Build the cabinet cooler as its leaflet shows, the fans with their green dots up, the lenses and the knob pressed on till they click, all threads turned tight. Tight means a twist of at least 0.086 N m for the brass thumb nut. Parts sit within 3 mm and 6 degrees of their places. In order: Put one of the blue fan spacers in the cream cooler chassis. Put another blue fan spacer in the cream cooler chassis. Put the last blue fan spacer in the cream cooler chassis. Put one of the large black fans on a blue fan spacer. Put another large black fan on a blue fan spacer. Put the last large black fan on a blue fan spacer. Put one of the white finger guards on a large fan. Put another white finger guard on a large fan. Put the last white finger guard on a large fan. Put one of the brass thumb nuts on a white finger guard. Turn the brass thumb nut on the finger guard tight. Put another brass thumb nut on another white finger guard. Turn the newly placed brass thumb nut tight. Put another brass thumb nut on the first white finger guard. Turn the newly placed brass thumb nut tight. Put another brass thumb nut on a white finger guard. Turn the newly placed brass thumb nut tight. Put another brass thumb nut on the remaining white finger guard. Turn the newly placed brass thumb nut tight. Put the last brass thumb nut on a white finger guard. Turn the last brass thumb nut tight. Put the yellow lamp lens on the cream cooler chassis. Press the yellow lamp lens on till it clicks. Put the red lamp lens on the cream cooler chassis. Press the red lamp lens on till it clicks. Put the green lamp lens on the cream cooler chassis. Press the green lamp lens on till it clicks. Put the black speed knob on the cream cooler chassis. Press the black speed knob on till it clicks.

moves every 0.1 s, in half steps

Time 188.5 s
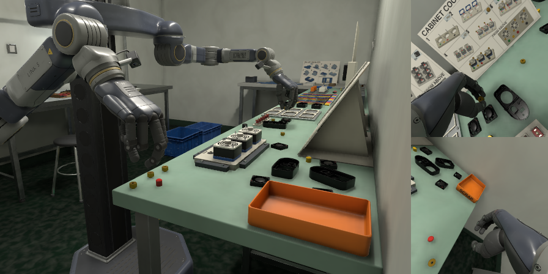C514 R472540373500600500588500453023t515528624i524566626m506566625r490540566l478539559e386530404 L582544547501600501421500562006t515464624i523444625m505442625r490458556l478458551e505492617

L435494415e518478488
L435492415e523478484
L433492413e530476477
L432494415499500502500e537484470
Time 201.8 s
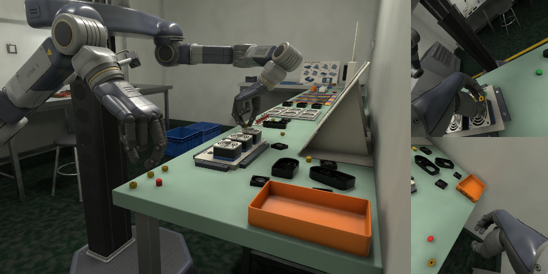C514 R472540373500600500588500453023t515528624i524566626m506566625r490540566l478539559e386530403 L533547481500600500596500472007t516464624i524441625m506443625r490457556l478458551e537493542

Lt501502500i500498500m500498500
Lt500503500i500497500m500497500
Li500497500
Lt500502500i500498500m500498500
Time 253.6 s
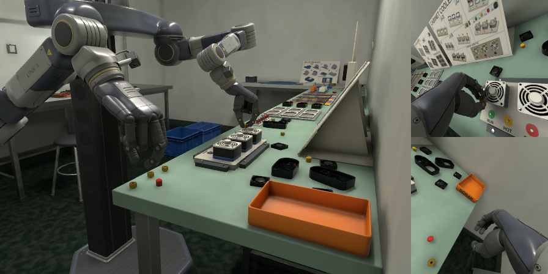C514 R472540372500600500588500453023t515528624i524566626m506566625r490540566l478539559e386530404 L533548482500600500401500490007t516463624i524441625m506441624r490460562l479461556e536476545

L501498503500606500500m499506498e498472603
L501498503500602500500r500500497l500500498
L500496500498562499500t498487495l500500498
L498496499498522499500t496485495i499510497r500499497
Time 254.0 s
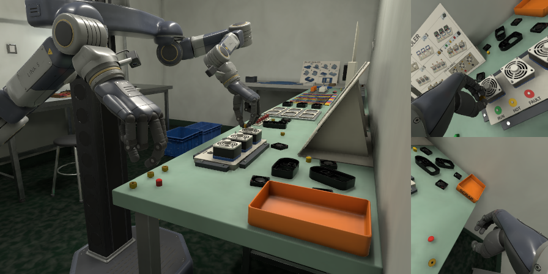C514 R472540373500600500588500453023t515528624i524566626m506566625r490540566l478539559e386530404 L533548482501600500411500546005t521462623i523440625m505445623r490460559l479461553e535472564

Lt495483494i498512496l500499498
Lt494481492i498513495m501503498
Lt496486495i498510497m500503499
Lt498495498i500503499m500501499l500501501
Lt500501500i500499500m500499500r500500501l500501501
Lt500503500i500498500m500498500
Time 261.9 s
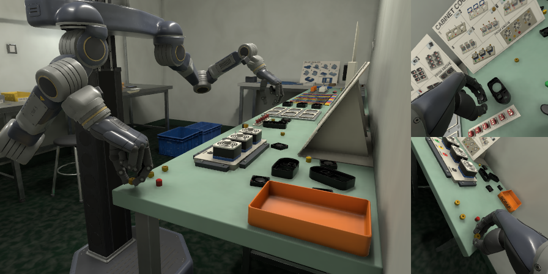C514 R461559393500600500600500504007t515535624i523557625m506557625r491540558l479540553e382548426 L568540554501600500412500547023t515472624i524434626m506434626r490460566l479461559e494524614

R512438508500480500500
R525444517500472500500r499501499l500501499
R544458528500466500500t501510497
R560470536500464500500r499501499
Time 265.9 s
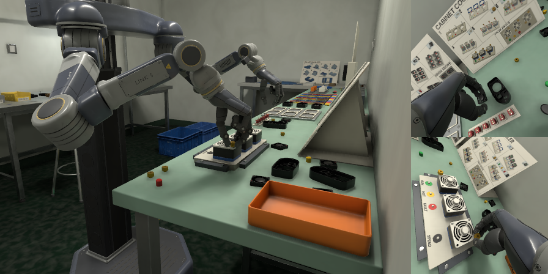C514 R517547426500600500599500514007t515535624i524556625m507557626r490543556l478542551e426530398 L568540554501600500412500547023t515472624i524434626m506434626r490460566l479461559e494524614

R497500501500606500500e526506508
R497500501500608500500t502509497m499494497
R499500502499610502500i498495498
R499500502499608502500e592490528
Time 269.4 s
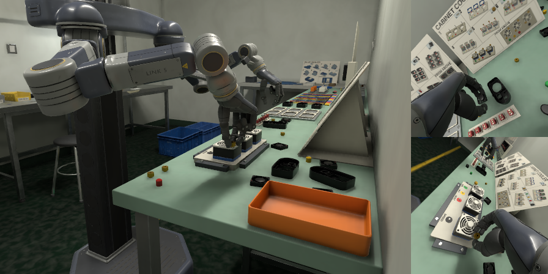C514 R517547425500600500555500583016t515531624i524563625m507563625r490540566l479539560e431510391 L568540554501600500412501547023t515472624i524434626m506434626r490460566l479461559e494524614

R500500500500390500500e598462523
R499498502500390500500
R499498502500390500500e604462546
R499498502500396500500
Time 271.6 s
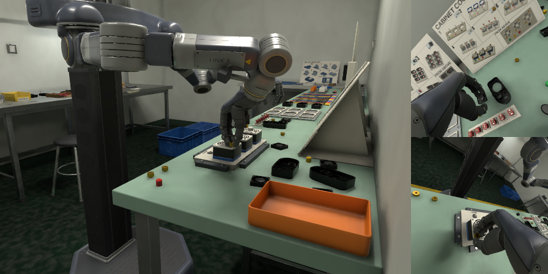C514 R517547426499600499461500592007t514535624i524558625m506557625r490540562l479540556e456493399 L568540554500600500412500547023t515472624i524434626m506434626r490460566l479461559e494524614

R496498499501610498500t502513496i498493498r500500497l500500498e397510445
R496498499501610498500r500500497l500500498
R496498499501610498500l500500498e397488464
R497498501501610498500r499501497l500501498
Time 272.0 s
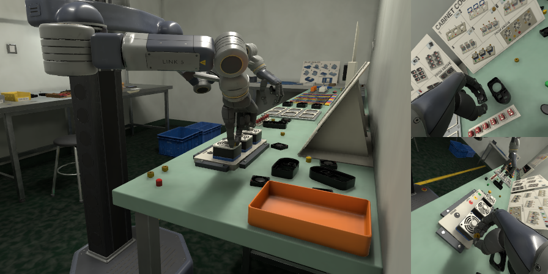C514 R517547425499600500542501591007t515536624i523558626m506557625r491540559l479540553e434492389 L568540554501600500412500547023t515472624i524434626m506434626r490460566l479461559e494524614

R497498501501600498500e431446487
R497498501499584497500e460420499
R497498501498570499500r500501499l500501499
R499498502500544500500e496456507
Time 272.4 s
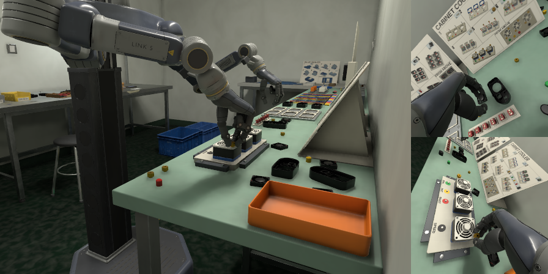C514 R517547426499600500589501545007t515536624i523558626m506557625r490541557l478541552e423477388 L568540554501600500412501547023t515472624i524434626m506434626r490460566l479461559e494524614

R499498502501516498500
R497498501r500502499l500500499
hold
hold
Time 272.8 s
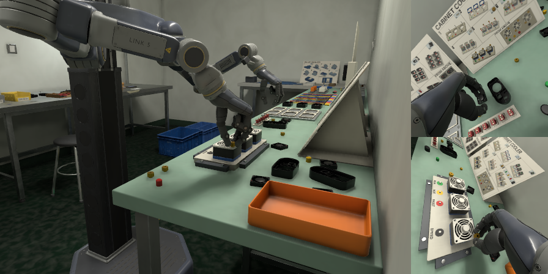C514 R517547426500600500592500539007t515536624i523558626m506557625r490543556l478542551e423476388 L568540554501600500412500547023t515472624i524434626m506434626r490460566l479461559e494524614

hold
Re498520496
Re499536494
R497498501500510500500e498524496
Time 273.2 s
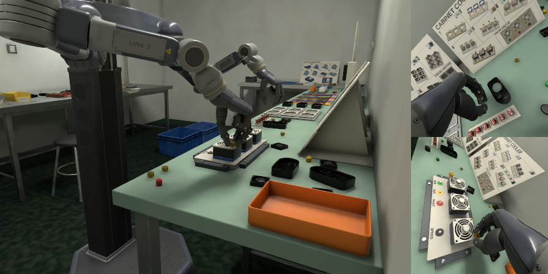C514 R517547426500600500592500538007t515536624i523558626m506557625r490543556l478542551e422480387 L568540554501600500412500547023t515472624i524434626m506434626r490460566l479461559e494524614

R497500501499534502500e503484502
R496500502499554502500e507472504
R498500503498562499500e512486503
R498500503498568499500
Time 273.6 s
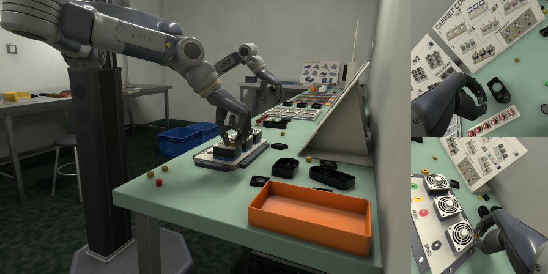C514 R517547426500600499600500498007t514536624i523558626m506557625r490543556l478542551e423477388 L568540554501600500412501547023t515472624i524434626m506434626r490460566l479461559e494524614

R497498501500570500500
R499500502500576500500
R499500502500586500500e574502516
R499498502500590500500
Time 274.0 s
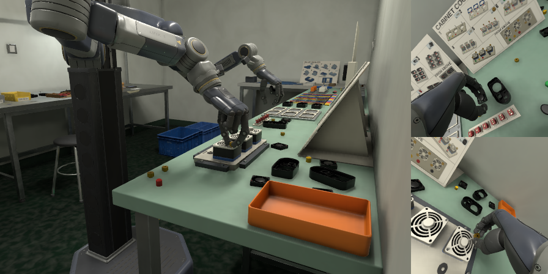C514 R517547426500600500581500442007t515536624i523558626m506557625r490543556l478542551e435476390 L568540554501600500412501547023t515472624i524434626m506434626r490460566l479461559e494524614

R499500502500592500500e591504533
R499500502498592499500
R499498502497588501500e583512542
R497498501499560502500
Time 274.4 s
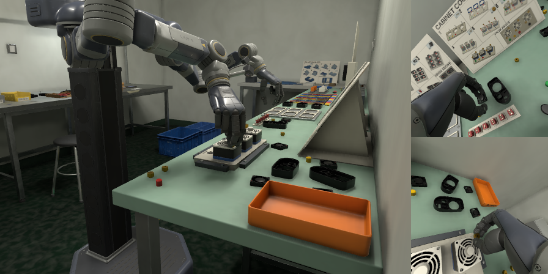C514 R517547426501600499529499404007t515536624i523558626m506557625r490543556l478542551e453478398 L568540554501600500412500547023t515472624i524434626m506434626r490460566l479461559e494524614

hold
R497498501502504501500
hold
Rt501510497i499493498m500496498
Rt500504499i500497499m500498499
Rt500499500i500501500m500501500
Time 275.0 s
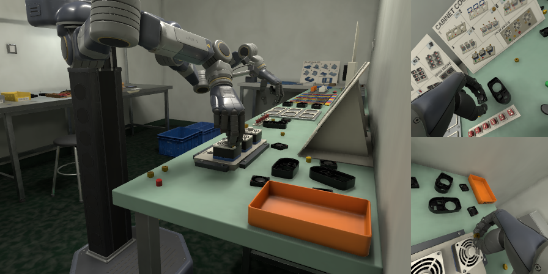C514 R517547426500600500524500403008t514535624i524559626m506558625r490543556l478542551e456479400 L568540554501600500412501547023t515472624i524434626m506434626r490460566l479461559e494524614

Rt500498500i500502500m500502500
Rt500497500i499503500m500503500
Rt500497500i499503500m500503500
R498500499
hold
R497500498500498500500m500501500r500498504l501499503
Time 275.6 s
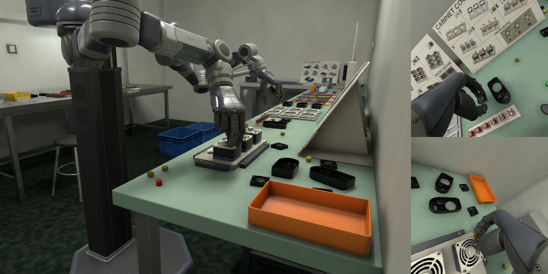C514 R517547426500600500524500403016t514532624i523563626m506562625r490543556l478542551e456479400 L568540554501600500412501547023t515472624i524434626m506434626r490460566l479461559e494524614

R497500498500464500500i501500500l500499503e473488486
R497500498500418500500t501499500r500498507l501498506
R496498499500396500500r500500504e403488454
R496498499501392498500r500500504l500500503e396494458
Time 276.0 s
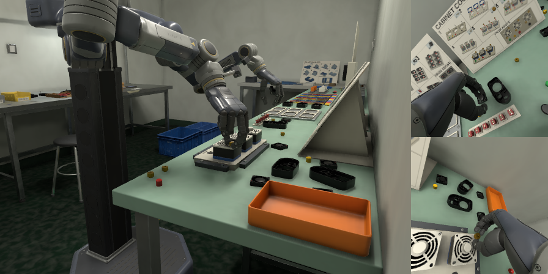C514 R517547426499600499568500427017t515531624i524563626m506563625r490541562l479539556e443476393 L568540554500600500412500547023t515472624i524434626m506434626r490460566l479461559e494524614

R497498501501400498500l500500502
R497498501501412498500r500500502l500500502e423498482
R497498501502420501500r500500502l501499502
R498498499500426500500
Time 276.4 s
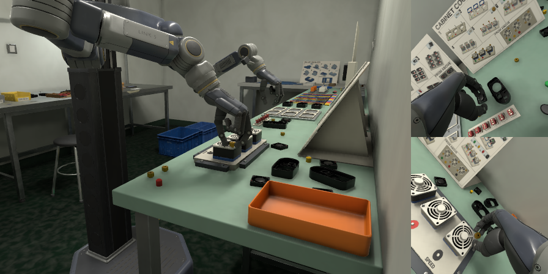C514 R516547426498600499599502487017t515531624i524563626m506563625r490541565l478539559e426476389 L568540554501600500412500547023t515472624i524434626m506434626r490460566l479461559e494524614

R501498498501432498500r500499501
R499498497501436498500r500499501
R499498497501434498500
R498498499501428498500
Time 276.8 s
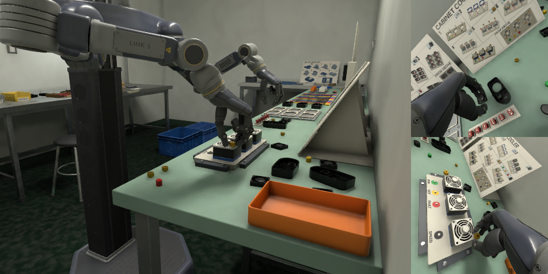C514 R517547426499600499593501537017t515531624i524563626m506563625r490540566l479539559e422484387 L568540554501600500412501547023t515472624i524434626m506434626r490460566l479461559e494524614

R499498502501424498500
R499500502500414500500
R498500499499400502500e574536516
R500500500499390502500
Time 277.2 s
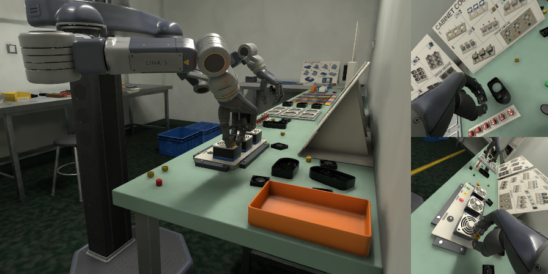C514 R517547426500600499550501586017t515531624i524563626m506563625r490540566l479539559e431497388 L568540554501600500412501547023t515472624i524434626m506434626r490460566l479461559e494524614

R500500500500388500500e606504536
R500500500500390500500
R500498500497392501500e608478554
R499498502497396501500
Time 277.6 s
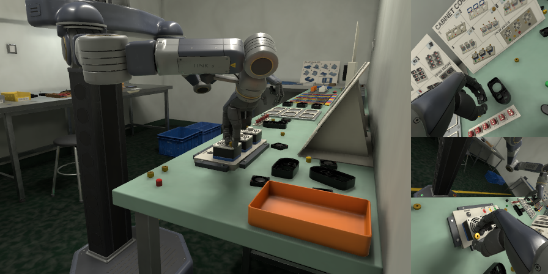C514 R517547426500600500469500595017t515531624i524563626m506563625r490540566l479539559e454496397 L568540554501600500412500547023t515472624i524434626m506434626r490460566l479461559e494524614

R500496500497402501500
R498498499497422501500e561468549
R497498498497458501500
hold
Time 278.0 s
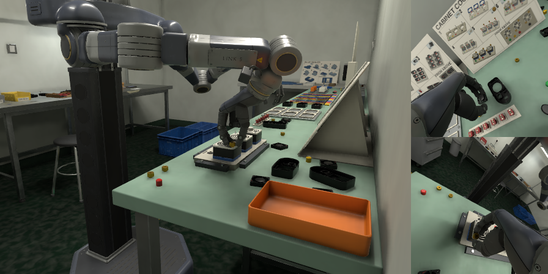C514 R518547426500600501424500565017t515531624i524563626m506562625r490540566l479539559e466491406 L568540554501600500412501547023t515472624i524434626m506434626r490460566l479461559e494524614

hold
R498500499t500504500i500493499m500495500
hold
Rt500504500m500495500
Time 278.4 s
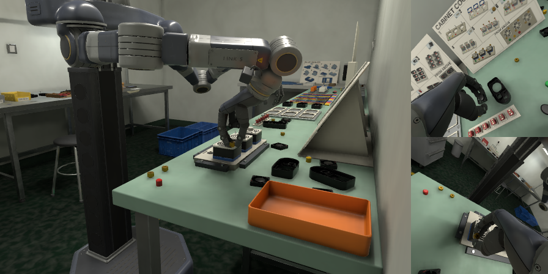C514 R517547426500600500424500564011t515533624i524559626m506559625r490540566l479539559e466491407 L568540554501600500412500547023t515472624i524434626m506434626r490460566l479461559e494524614

Rt500501500i499499500m500499500
Rt500505499i499497499m500498499r500500499
Rt501510497i499495498m500497498r500500497l500500498
R498498499500518500500t500506498i499496499m500498499l501500497
R498500499500560500500t501506498i499496499m500498499r500500497e461508469
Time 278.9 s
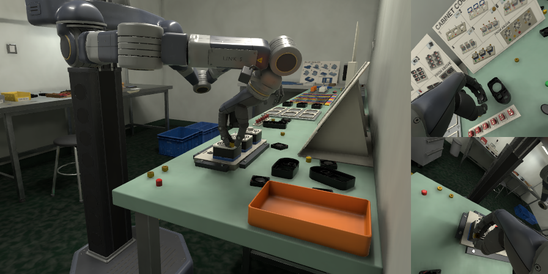C514 R518547426500600500427500569008t515535624i524559626m506558625r490540564l479539558e465492406 L568540554501600500412500547023t515472624i524434626m506434626r490460566l479461559e494524614

R496500499500594500500t501507497i499495498m500497498r500500497l501501497
R496498499501606498500t502509497i499494498m500496498r500500497e411512439
R496498499501610498500t502510497i499494498r500500497l500500498
R496498499500610500500t503512497i498494498r500500497l500500498e397506452
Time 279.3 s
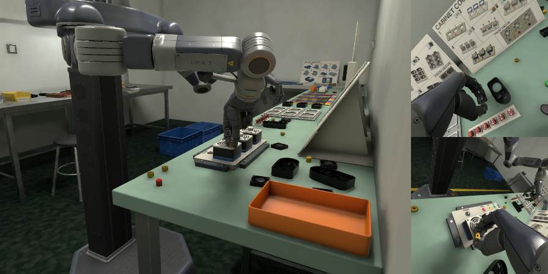C514 R517547426499600499496501600007t514535624i524557625m506557625r490540560l479540555e447494394 L568540554501600500412500547023t515472624i524434626m506434626r490460566l479461559e494524614

R497498501501610498500t503512496m500495498l500500498e396490461
R497498501499610497500r500501497l500501498
R497498501499602497500t503510497m500496498e420462482
R497498501501584498500t503511497m500495498l500501499e448430494
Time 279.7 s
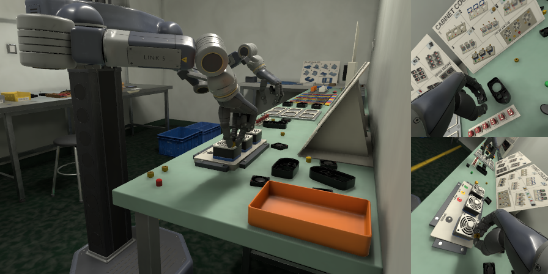C514 R517547426499600499570501572007t514535624i524557625m506557625r491541557l479540552e427489387 L568540554501600500412501547023t515472624i524434626m506434626r490460566l479461559e494524614

R497498501501572498500i499493498r499501499l500501499
R497498501500564500500e488442507
R499498502500542500500t504512496r499501499l500501499
hold
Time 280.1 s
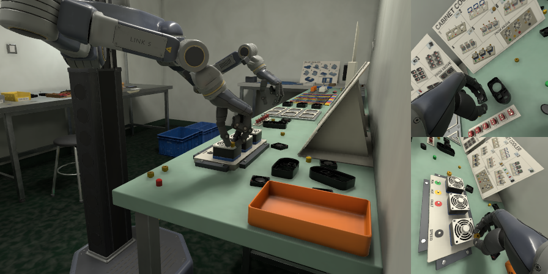C514 R517547426499600500594501534007t514535624i524557625m506557625r490542556l478541551e423476388 L568540554501600500412500547023t515472624i524434626m506434626r490460566l479461559e494524614

Rt504510497i499495498m500496498r500502499
R497498501t504507497i499496498m500497498
hold
Rt504507498
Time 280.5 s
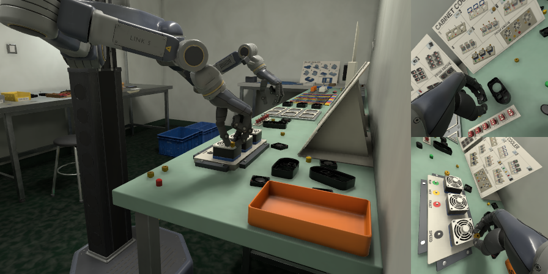C514 R517547426499600500594501533007t515535623i524557625m506558625r490543556l478542551e423475388 L568540554501600500412500547023t515472624i524434626m506434626r490460566l479461559e494524614

Re501510498
Re496522495
Re493534493
R499498502500502500500e493536493
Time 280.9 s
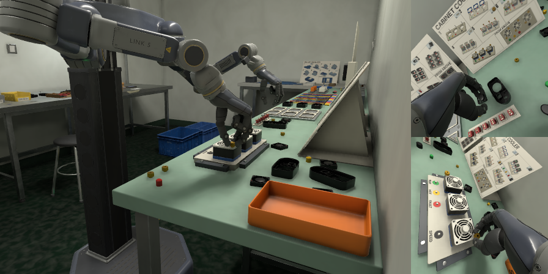C514 R517547426499600500594501533007t516535624i524557625m506558625r490543556l478542551e422480387 L568540554501600500412500547023t515472624i524434626m506434626r490460566l479461559e494524614

R499498502498520499500e503504499
R496498502498546499500e505476503
R496498502501562498500
R498498503501568498500
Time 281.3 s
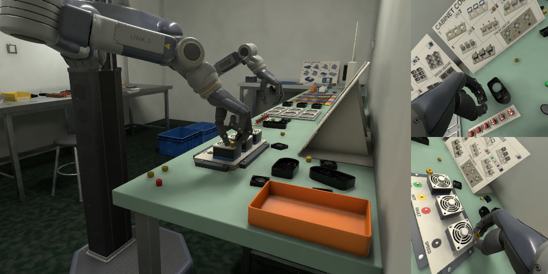C514 R517547426500600500600500504007t516536624i524557625m507558625r490543556l478542551e423477388 L568540554501600500412500547023t515472624i524434626m506434626r490460566l479461559e494524614

R498498503500574500500t502509497i498494498m499495498
R499498502500578500500t502510497m499494498
R499498502500586500500t502511497i498493498e575502517
R499498502500598500500e598498533
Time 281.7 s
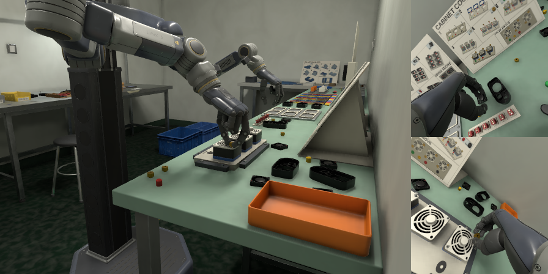C514 R517547426500600500585500447006t516536624i524558625m506557625r490543556l478542551e435476390 L568540554501600500412501547023t515472624i524434626m506434626r490460566l479461559e494524614

R499498502500608500500
R499498502500610500500t502511496e604516549
R499498502499580502500
R497498501499536502500
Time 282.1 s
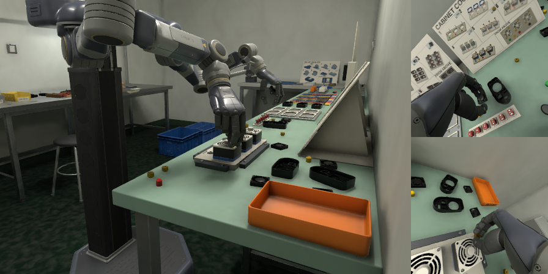C514 R517547426501600500528500404006t515536624i524557625m506558625r490543556l478542551e454479399 L568540554501600500412500547023t515472624i524434626m506434626r490460566l479461559e494524614

hold
Rt502509497i499494498m500496498
R497498501499500502500t501506498i499495498m500497499
hold
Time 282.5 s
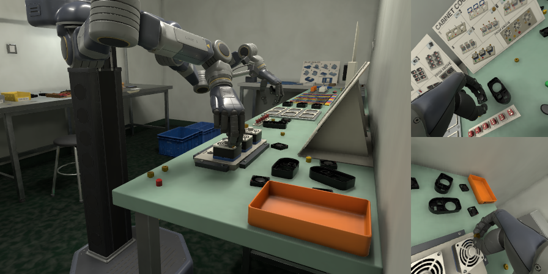C514 R517547426501600500524500403007t516536624i524557625m506558625r490543556l478542551e456479400 L568540554501600500412501547023t515472624i524434626m506434626r490460566l479461559e494524614

Rt501505499i499497499m500498499
Rt500502500i500499500m500499500
Rt500499500i500501500m500501500
Rt500498500i500502500m500502500
Rt500497500i500503500m500503500
hold
Rt500499500m500501500
Ri500502500m500501500r500499501l500499501
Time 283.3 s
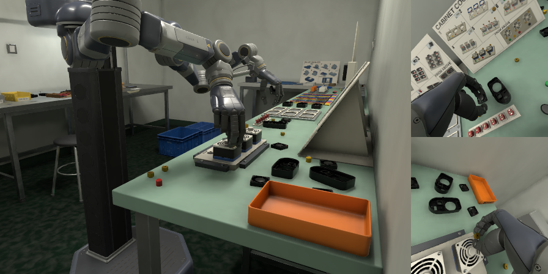C514 R517547426500600500524499403014t515532624i524561626m506561626r490543556l478542551e456479400 L568540554501600500412501547023t515472624i524434626m506434626r490460566l479461559e494524614

R496500499500490500500t500499500r500499502
R497500498500450500500r500498506l501498505
R497498498500410500500m501501500r500499504l501499504e418484457
R497498498500392500500r500497504e398484455
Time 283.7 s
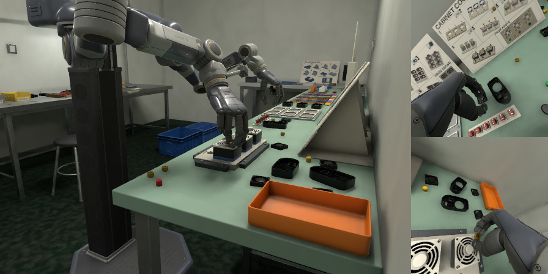C514 R517547426500600500557500418016t515532624i524563626m506562626r490541560l479540555e447477395 L568540554500600500412500547023t515472624i524434626m506434626r490460566l479461559e494524614

R496498499501392498500r500498504l501498503e395492463
R496498499501404498500
R498498499501416498500l500499503e429502483
R500500500501422498500r500501502
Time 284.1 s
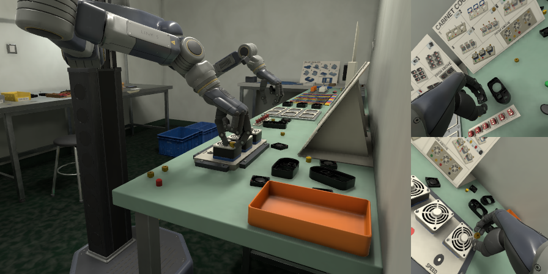C514 R517547426499600500597501477016t515532624i524563626m507563626r490539564l479538558e428476389 L568540554501600500412501547023t515472624i524434626m506434626r490460566l479461559e494524614

R498498499501428498500
R498496499501434498500l500501501
R499498497501436498500
R499500497500432500500
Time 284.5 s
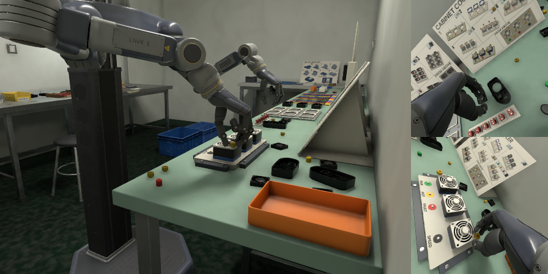C514 R517547426500600500596500528016t515532624i524563626m507563626r490540566l478539559e422482387 L568540554501600500412501547023t515472624i524434626m506434626r490460566l479461559e494524614

R500498500500426500500
R499498502501420498500
R499500502498410499500
R500500500498398499500e581534519
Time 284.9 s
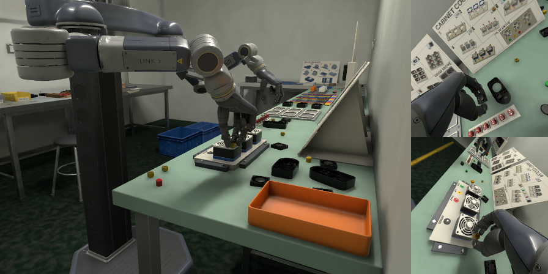C514 R517547426500600500562500578016t515532624i524563626m507563626r490540566l478539559e428496388 L568540554501600500412501547023t515472624i524434626m506434626r490460566l479461559e494524614

R500500500500390500500
R499500502500388500500e610496538
R499500502497390501500
R500498500496390499500e604476556
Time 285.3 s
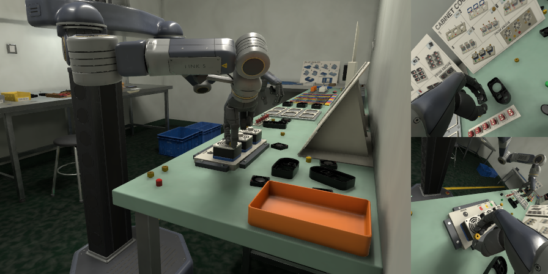C514 R517547426501600501484500599016t515532624i524563626m507563626r490540566l478539559e449497395 L568540554501600500412500547023t515472624i524434626m506434626r490460566l479461559e494524614

R500498500497390501500
R498498499497398501500e584472562
R498498499497438501500
R497498498496478499500t500499500
